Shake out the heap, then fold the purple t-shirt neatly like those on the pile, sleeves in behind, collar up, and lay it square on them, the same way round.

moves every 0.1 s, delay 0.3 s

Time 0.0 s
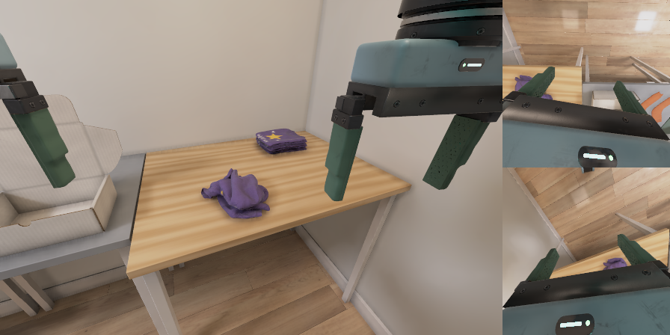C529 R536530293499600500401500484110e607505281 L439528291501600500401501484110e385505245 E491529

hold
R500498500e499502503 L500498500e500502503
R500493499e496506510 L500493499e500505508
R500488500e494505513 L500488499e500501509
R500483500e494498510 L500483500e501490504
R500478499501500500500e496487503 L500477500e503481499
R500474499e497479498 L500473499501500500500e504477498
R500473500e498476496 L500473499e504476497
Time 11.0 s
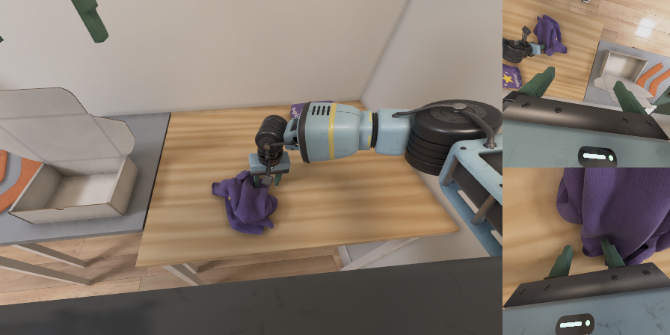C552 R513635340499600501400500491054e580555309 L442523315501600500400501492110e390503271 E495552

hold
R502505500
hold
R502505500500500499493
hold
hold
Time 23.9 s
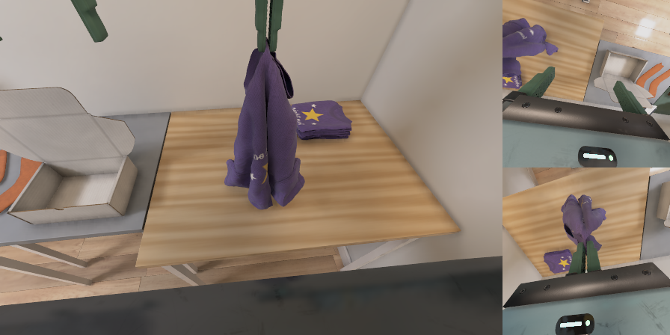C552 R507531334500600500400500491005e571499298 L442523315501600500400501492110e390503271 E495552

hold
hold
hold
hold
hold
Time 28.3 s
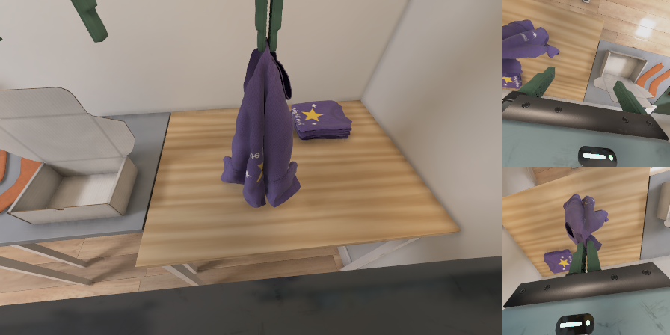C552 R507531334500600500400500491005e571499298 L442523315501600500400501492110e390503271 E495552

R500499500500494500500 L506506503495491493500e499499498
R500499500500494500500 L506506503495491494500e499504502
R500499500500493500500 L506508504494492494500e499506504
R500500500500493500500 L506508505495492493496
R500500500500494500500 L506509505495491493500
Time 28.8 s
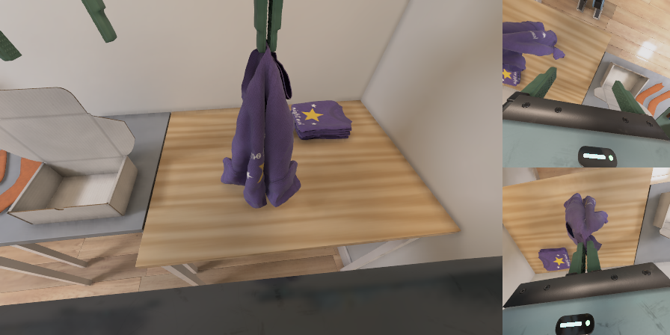C552 R507531334501600500402501480005e571500299 L445525316513599491404510475104e389501269 E495552

R500500500500494500500 L507509504494491493500
R500500500500493500500 L507509505494491494500
R500501500500493500500 L507509506495491494496
R500500500500494500500 L508509506495492493500
R500499500500494500500 L508510506495492493500
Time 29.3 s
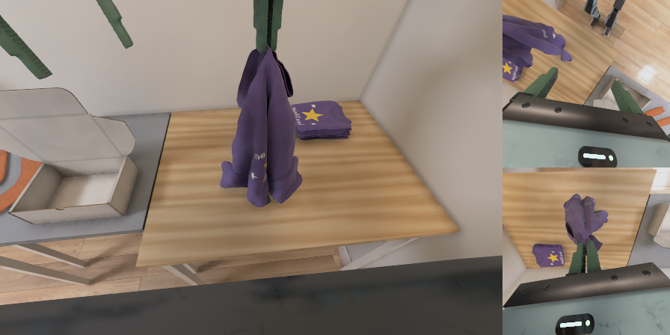C552 R506531334501600500405501469005e571500299 L448530318525595484410517460100e388506271 E495552

R500500500500494500500 L508511507495491494500
R500500500500494500500 L508511507494491494496
R500500501500493500500 L508510507494491493500
R500499501500493500500 L508511507495491493500
R499500500499494500500 L508511507495492494500
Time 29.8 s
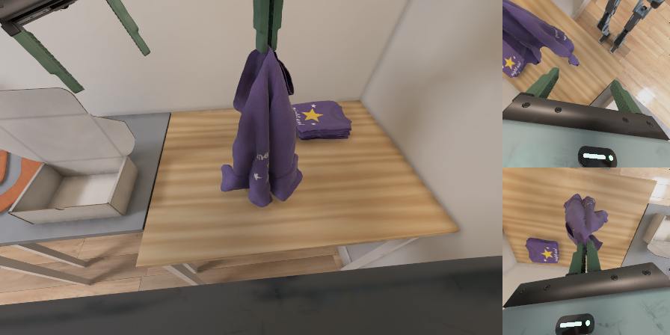C552 R506532334501600500410501456005e571501300 L453536322541589480422523442096e387511274 E495552

R499500499500494500500 L509511507495492494496
R500500500500494500500 L509510507495491493500
R501499500500493500500 L508510507494491493500e497506499
R500500500500493500500 L508511507494491494500e498508502
R500500500500494500500 L508510508495491494496e497510501
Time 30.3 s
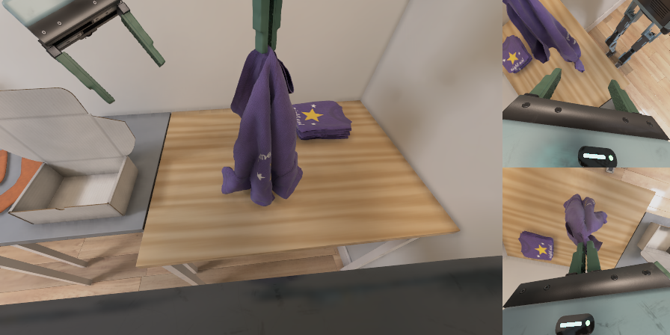C552 R506532334501600500415501447005e571502300 L457541326553582478434524429088e386517275 E495552

R500500500500494500500 L508510508495491493500
R500500500500494500500 L507510507495492493500
R500500500500494500500 L507511507495492494500
R500499500500493500500 L508510508494491494496
R500500500500493500500 L508509507494491493500
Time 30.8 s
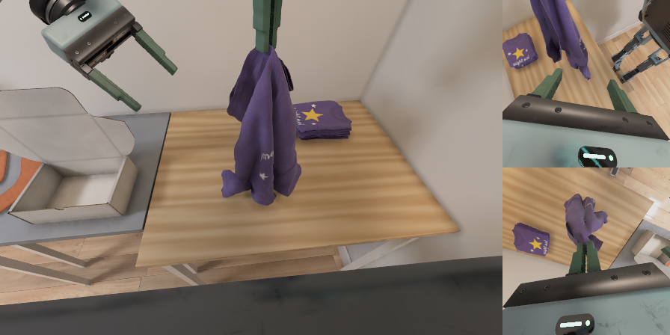C552 R506531334501600500424501436005e571502300 L462547330568571481452523415084e384521276 E495552

R500501500500494500500 L507509507495491493500
R500500500500494500500 L506508507495491494500
R500499500500494500500 L506507507495492494496
L506507506494492493500
L506508506494491493500
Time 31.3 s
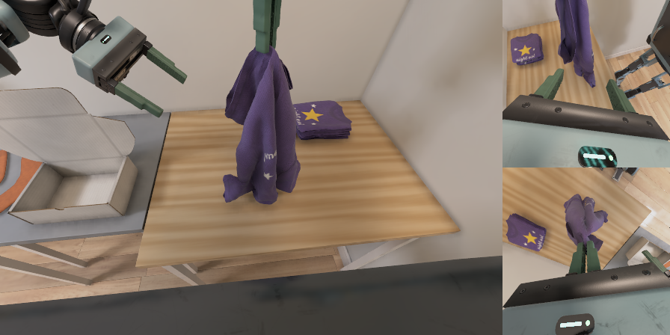C552 R506531334501600500432501427005e571503301 L466553334579560486469518407080e383528276 E495552

L505507506495491494500
L505506506495491494496
L504505506494491494500
L504504505494491493500
L504504505495491493500e494505494
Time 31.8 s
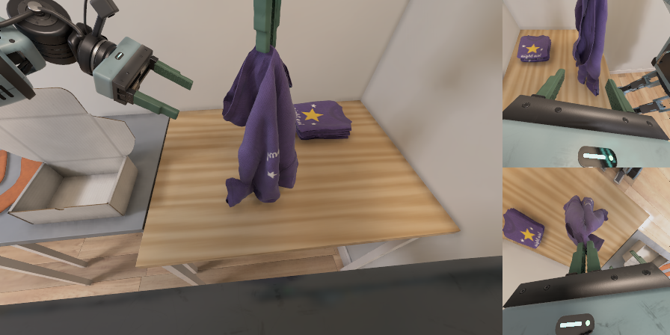C552 R506531334501600500436501423005e571503301 L469557338587549494487511401076e381533275 E495552

L503504504495492494500
L501501502497495497500
L501500500499499499497
L500500500
R500500500499499500500
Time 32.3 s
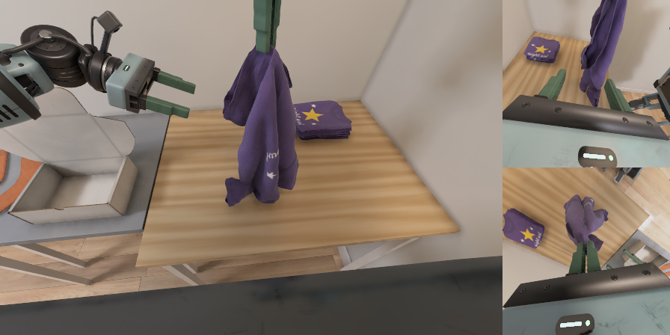C552 R506531334501600501436501423005e571503301 L471559340592538504504501400072e378537273 E495552

hold
hold
hold
R500500500
hold
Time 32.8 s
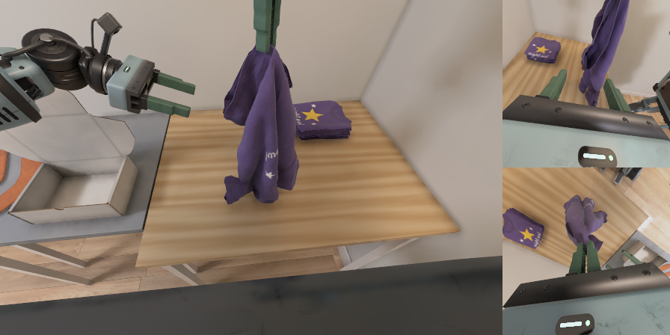C552 R506531334501600500437500423005e570503301 L471559340593537505505500400069e378537273 E495552

hold
hold
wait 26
L504502500500499502497
L509504500500499504500
L512505500500500504500
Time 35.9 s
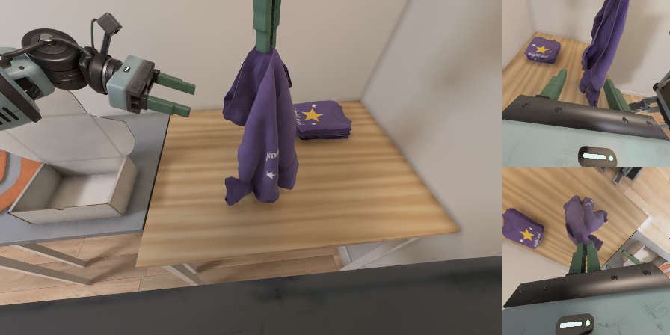C552 R506531334501600500437500423005e570503301 L471559340593537505505500400069e378537273 E495552

L514505501500500504496
L515506501500500505500
L515507500500500505500
L514507500500500505500
L514506501500499504495
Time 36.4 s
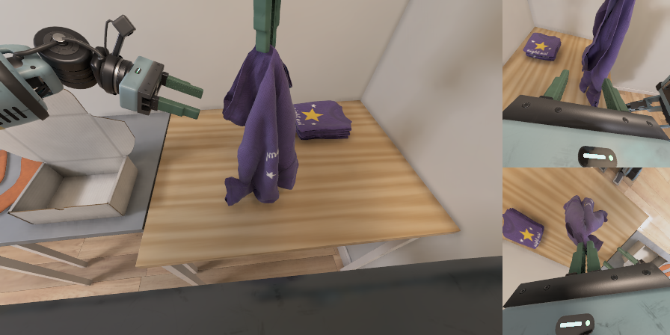C552 R506531334501600500437500423005e570503301 L475561340591542505506500400062e381535275 E495552

L513506501
L513506500500500501497
L512506501
L513507501500500500497
L512507501
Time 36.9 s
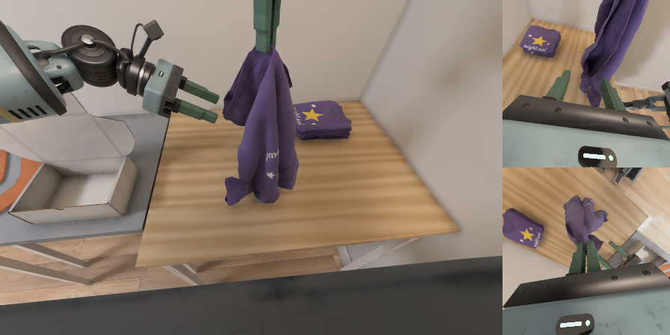C552 R506531334501600500437500423005e570503301 L484565341587549506506500400057e385532279 E495552

L512507501500500500497
L510506501
L509505501500500500497e507498505
L508504501
L506504500
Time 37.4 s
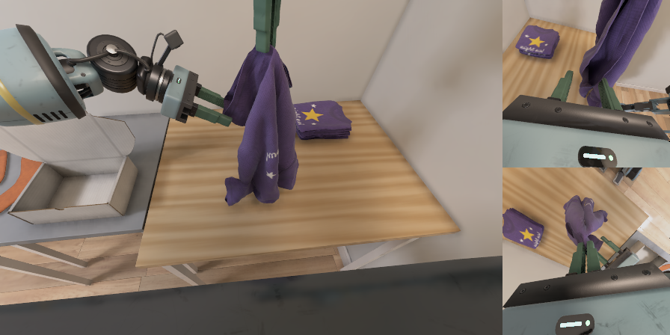C552 R506531334501600500437500423005e570503301 L491568341587550505506500400048e390534283 E495552

L503502500
hold
hold
L500500500
L500500500500500500460
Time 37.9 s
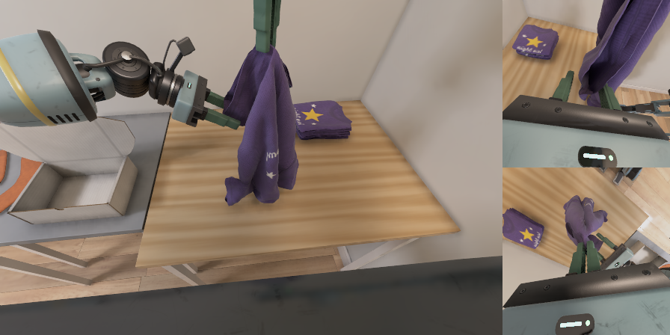C552 R506531334501600500437500423005e570503301 L494571341587550505506500400045e392533285 E495552

L500500500500500500460
L500500500500500500463
hold
hold
hold
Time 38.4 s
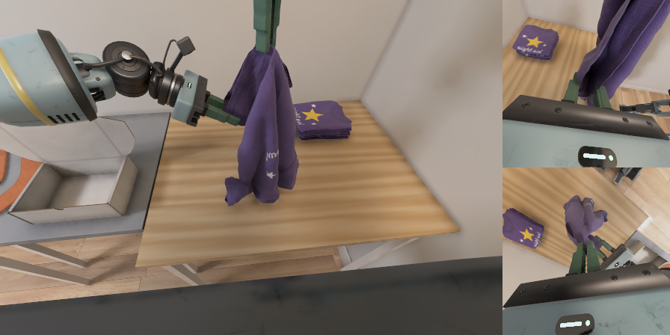C552 R506531334501600500437500423005e570503301 L494570342587550505506500400015e392533285 E495552

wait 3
R500501500500503500500 L496498499500500502500
R500502500501506500500 L492495498500499505500
R500502500501508501500 L488491498499499506500
R500502500500508501500 L487490497499500506500
R501503500499507500500 L486489497500500506500
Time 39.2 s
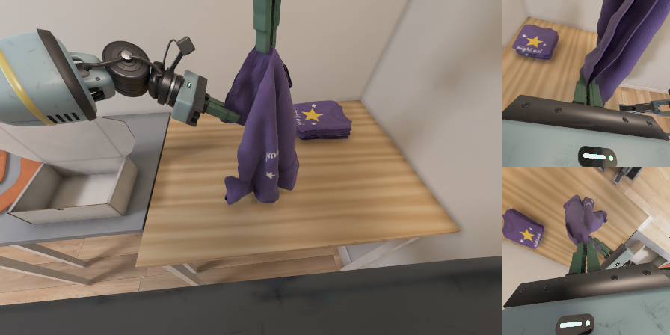C552 R506531334501600500436500423005e570503301 L494570341586550505506500400002e392533284 E495552

R501504500500507500500 L485488496500500506500
R501504500500507500500 L484486496499500505500
R500504500500507500500 L485485495499500505500
R500504500500508500500e502497498 L486485496500499506500
R501505500500508500500 L488486496500499506500
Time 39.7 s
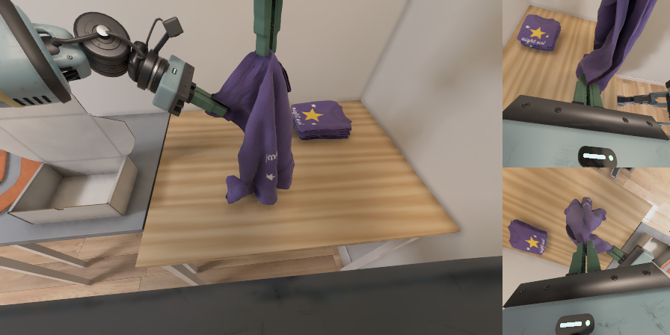C552 R506533334500600500426500433005e572504301 L487565340580559506507500400002e390524281 E495552

R501504500500507500500 L490485495499500506500
R501505500500507500500 L491485495499500507500
R501504500500507500500 L491484495499500507500e503480493
R501504500500507500500 L491482494499499507500
R500504500500507500500 L491481494500499507500
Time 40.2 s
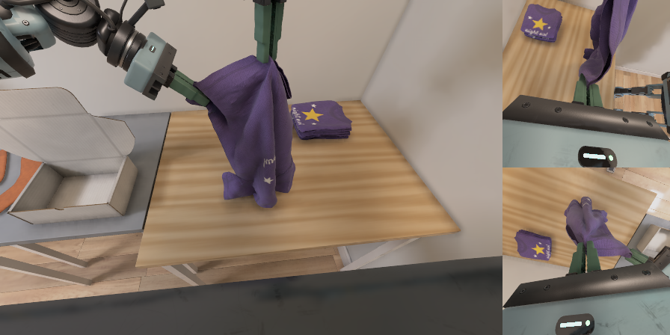C552 R507535334500600500416500445005e573503301 L479556337573568506508500400002e388516277 E495552

R500504500500507500500 L491481494500500507500
R501504500500507500500 L491482494499500507500
R501504500500508500500 L492482494499499507500
R501503500500508500500 L494483494499499507500
R500503500500507500500 L494485494499500506500
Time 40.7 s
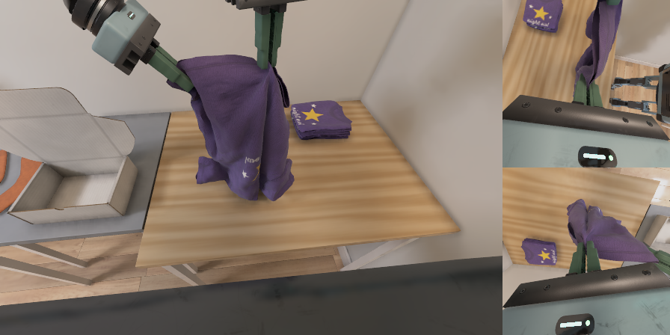C552 R507538334500600500410500457005e574504301 L474547334563577506508500400002e389507273 E495552

R500503500500507500500 L495487495500500506500
R501502500500507500500 L495489497500500506500
R501501500 L497494498500500504500
hold
hold
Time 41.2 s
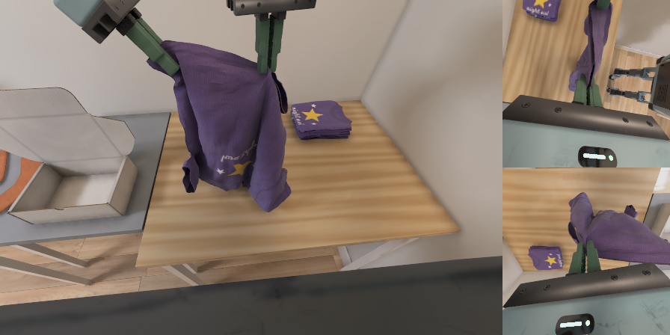C552 R507540334500600500405500470005e575504301 L471538331553585505509500400002e392500270 E495552

hold
R501500500
hold
hold
hold
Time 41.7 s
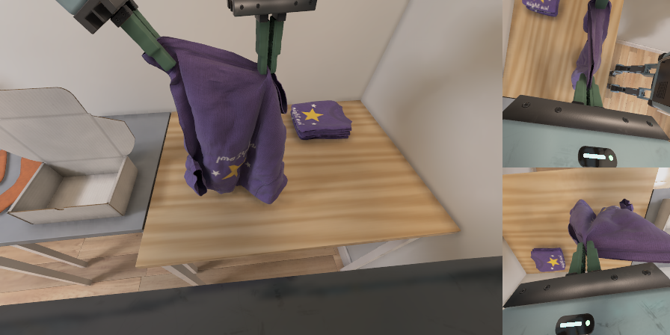C552 R507540334499600500404499473005e575504301 L470537331550587505509500400002e393498270 E495552

hold
hold
hold
hold
hold
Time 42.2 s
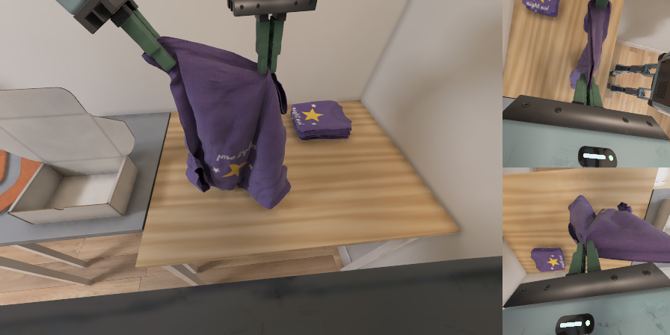C552 R507540334499600500404499473005e575504301 L470537331550587505509500400002e393498270 E495552

hold
hold
hold
hold
hold
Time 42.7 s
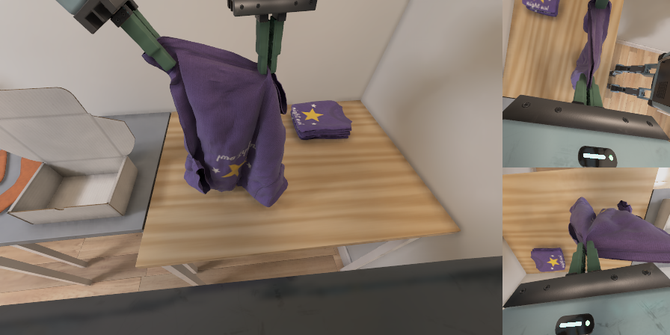C552 R507540334499600500404499473005e575504301 L470537331550587505509500400002e393498270 E495552

hold
hold
hold
hold
hold
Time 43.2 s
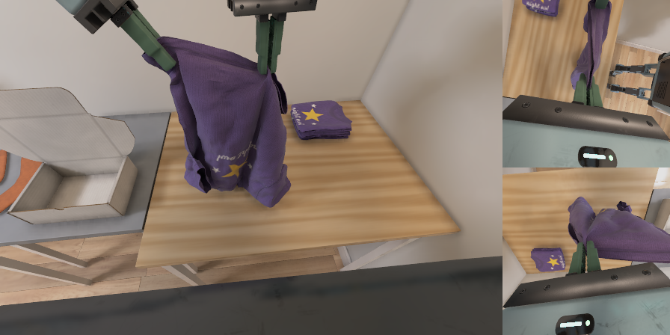C552 R507540334499600500404499473005e575504301 L470537331550587505509500400002e393498270 E495552

hold
hold
hold
hold
hold
hold
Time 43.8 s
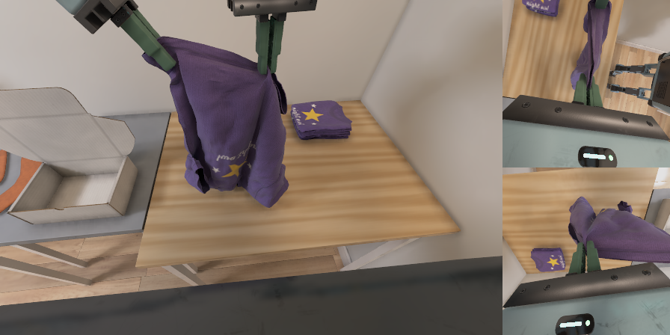C552 R507540334499600500404499473005e575504301 L470537331550587505509500400002e393498270 E495552

hold
R501500500500501499530
hold
hold
R500500500
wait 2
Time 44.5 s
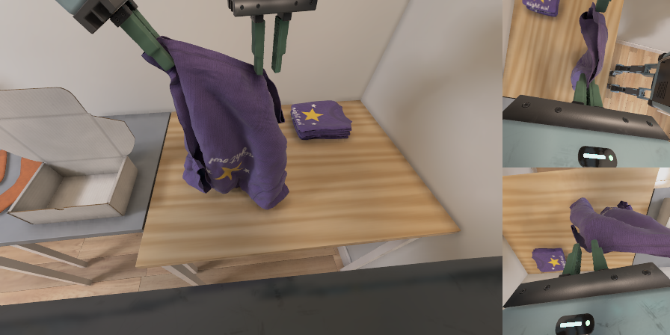C552 R507540334500600500403500474027e575504301 L470537331550587505509500400002e393498270 E495552

hold
hold
R504498500500500500505 L501497500499499501500
R508497501500500500510 L502495500499499502500
R512495501 L503494500500500503500
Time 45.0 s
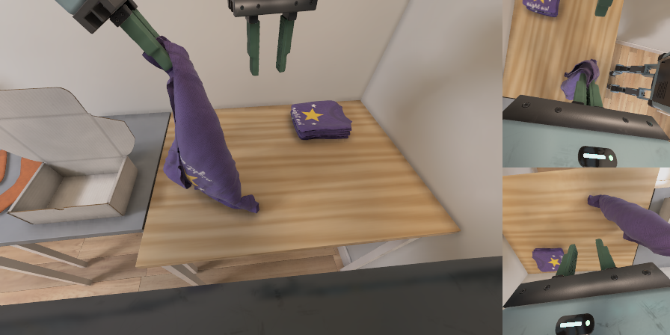C552 R508540334500600500403500474035e575504301 L470536331550586505509500400002e393498269 E495552

R514495501500500500505 L503493500500500503500
R513496501 L503492501500500503500
R510498501500501501500 L504492501500500503500e510491500
R507500499497506503500 L504492500500500503500e510491500
R504501498493511505500 L504491500500500503500e510492501
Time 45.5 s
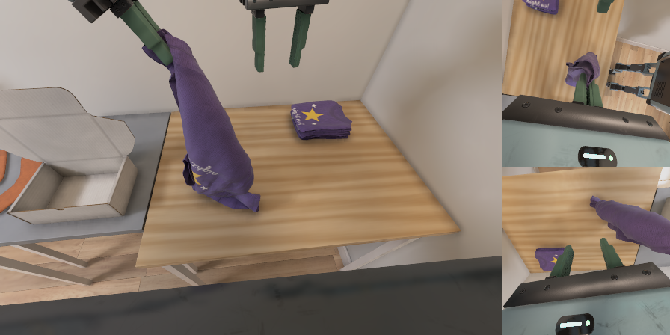C552 R512538335500600500403500474050e578504300 L471534331547588504510500400002e395496270 E495552

R503503499492514506500 L504491501499500503500
R503504499492514506504 L504491501499500502500
R503506498492514506500 L504491500500500502500
R502506498492515506504 L504490500500500503500
R502507498492515506500 L503491500500500503500
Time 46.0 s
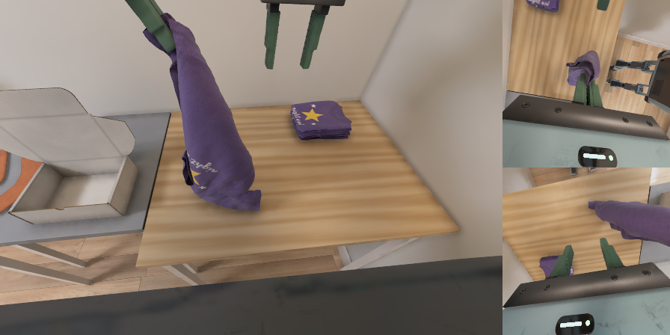C552 R516538334494600494401493485050e583506300 L473530331542591504510500400002e401492271 E495552

R502508498492514506500e513507499 L503492500500500503500
R502509498492514506500e514507498 L503493500500500503500e508499503
R502510498492514506500 L503494500499500503500e509499504
R501511499492514506503 L501496501499499503500e507500504
R501511499492514506504 L502495501500500502500e505499503
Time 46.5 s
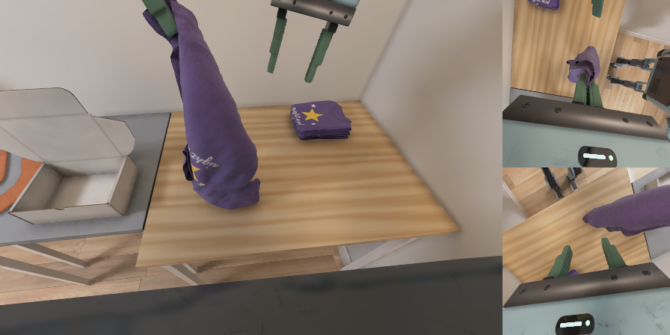C552 R517542333478596482403481518055e590511300 L475525331537593503509500400002e406489271 E495552

R501513498492514506500 L501498500500500502500e504500502
R501512498492514506500 L500498500500500503500
R501514499492515506500
R501513499492515506503
R500514499492514506500
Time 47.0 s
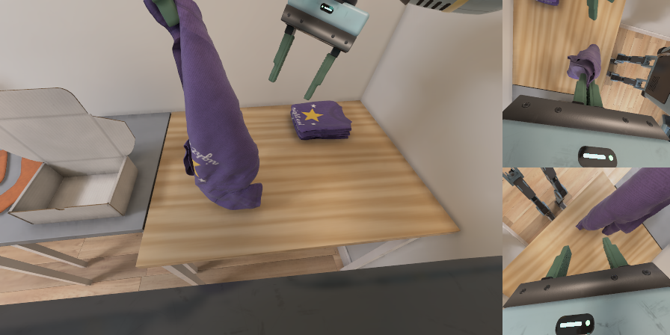C552 R518547333463590476413476543059e598516299 L476523331533594503509500400002e409489273 E495552

R500513500492514506500
R500513500492514506500
R500514499492514506500
R500514500492515506500
R500514500492515506504
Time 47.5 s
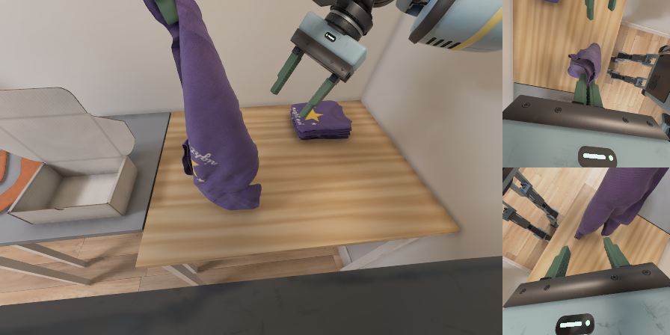C552 R518555332445580476434476571062e607524297 L476522331530595503509500400002e410488273 E495552

R500513500492514506500
R500513500492514507500e513507491
R499512501492514507500e514508490
R500511501493514506500
R500512500492514505500 L500500500
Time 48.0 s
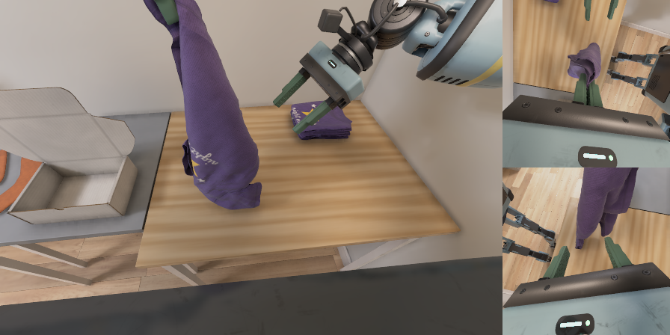C552 R518563332430569482459482589066e615531293 L476522331530595503509500400002e410488273 E495552

R499509501492514506504
R499511501492515506500
R500509501493514506500
R500505501496508504500
hold
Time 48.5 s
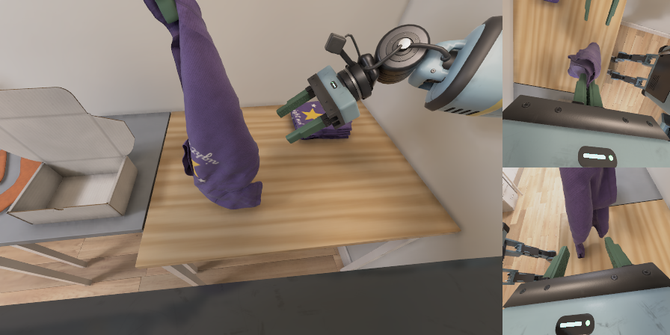C552 R518569332419558492486493599069e622536287 L476522331530595503509500400002e410488273 E495552

R499500500500500500500
hold
hold
hold
hold
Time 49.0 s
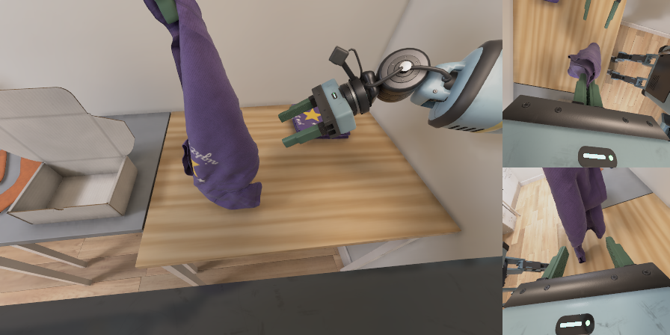C552 R518571333415553500499499600070e625538285 L476522331530595503509500400002e410488273 E495552

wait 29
L500500500500503500500
L500500500500507501500
L500500500501509501500
L500500500501510501500
L499500500501510501500
L500501500501509502500
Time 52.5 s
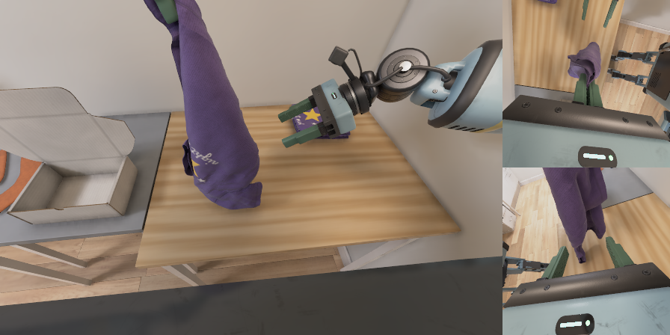C552 R517571333415553500499499600070e625538285 L476522331530595501504500400002e411489274 E495552

L500500500501509501500
L500500500500509501500
L500500500500509501500
L500501500501509502500
L500500500501509502500
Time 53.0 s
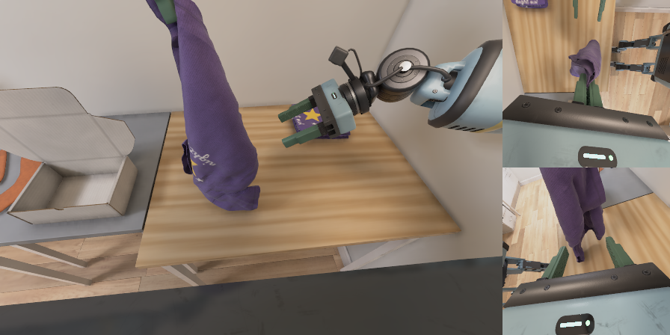C552 R517571333415553500499499600070e625538285 L476522331528596498487502401002e412490276 E495552

L500500500501510501500
L500500500501510501500
L500501500501509501500
L500501500501509501500e504499501
L500500500501509501500
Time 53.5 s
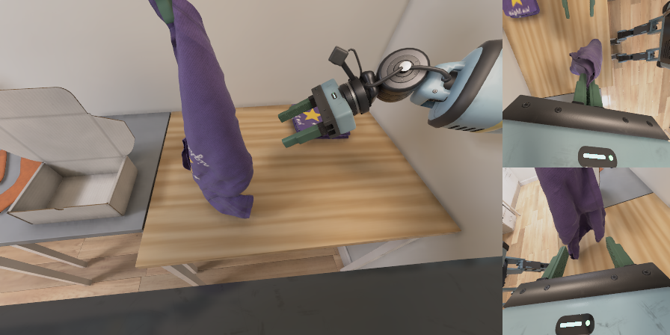C552 R517571333415553500499499600070e625538285 L476522331525597495469503405002e414492278 E495552

L500499500501509501500
L499501501500509501500
L499501501500509502500
L500500501501509502500
L501500500501509501500
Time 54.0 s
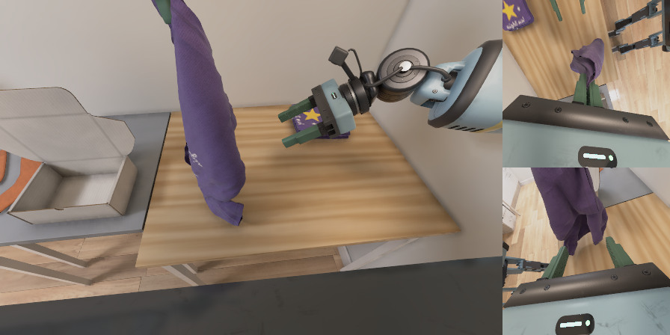C552 R517571333415553500499499600070e625538285 L476522331522597493455504411002e416492279 E495552

L500500500501509501500
L499500501501509501500
L499501501501509501500
L500501500501510501500
L500500500501510502500
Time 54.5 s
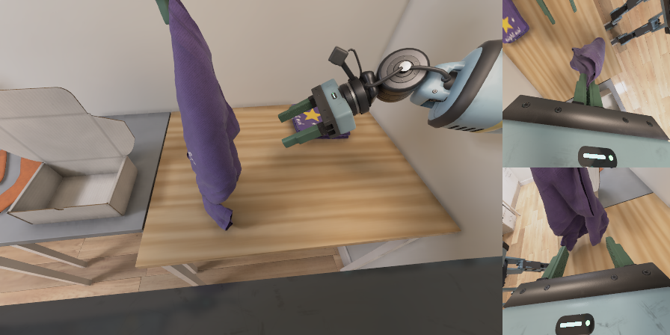C552 R517571333415553500499499600070e625538285 L476523332518598491439504421002e419493280 E495552

L500500501500509502500
L500500501500509501500
L500500500501509501500
L499500500501509501500
L499500500501509501500
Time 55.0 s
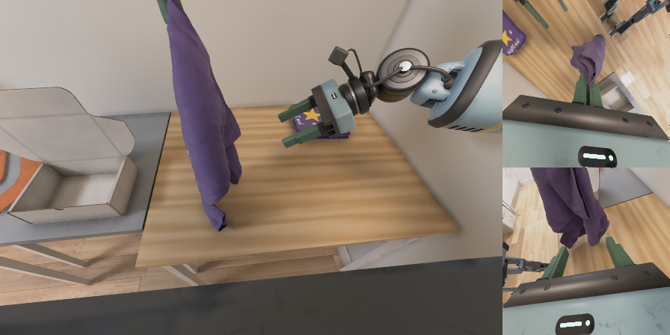C552 R517571333415553500499499600070e625538285 L476523332514598489426503433002e421494282 E495552

L500501501501509501500
L500501501501509502500e505498500
L500500501501509502500
L500499500501509501500
L499500500500510501500
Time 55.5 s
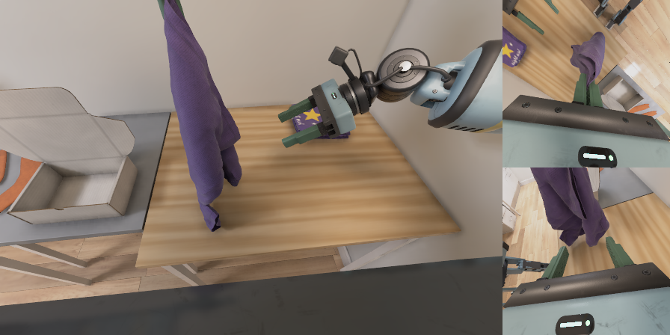C552 R517571333415553500499499600070e625538285 L475523332510599489415503447002e423494283 E495552

L499500500500510501500
L500501501501509501500
L500500501501509501500
L500500500501508502500
L500500500500505501500
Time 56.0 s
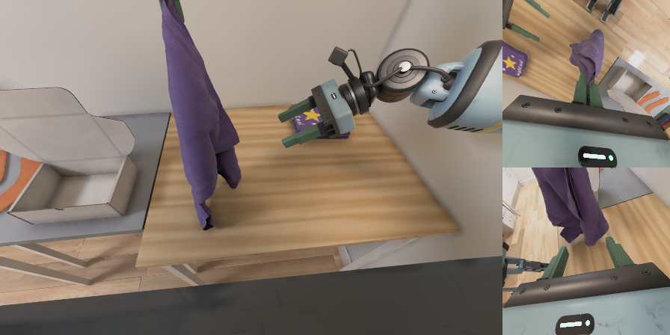C552 R517571333415553500499499600070e625538285 L475523333506599489407501463002e425494283 E495552

L500500500500502500500
hold
hold
hold
hold
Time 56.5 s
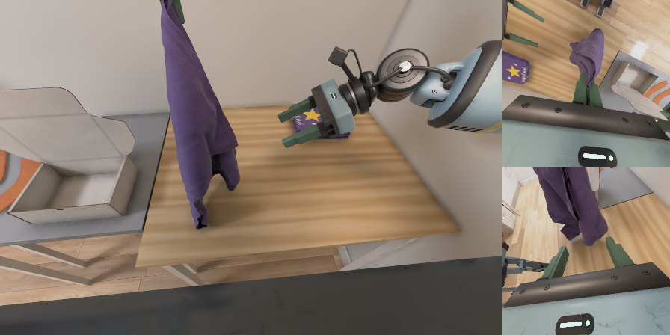C552 R517571333415553500499499600070e625538285 L475524333503599490404500473002e426495284 E495552

hold
hold
hold
hold
hold
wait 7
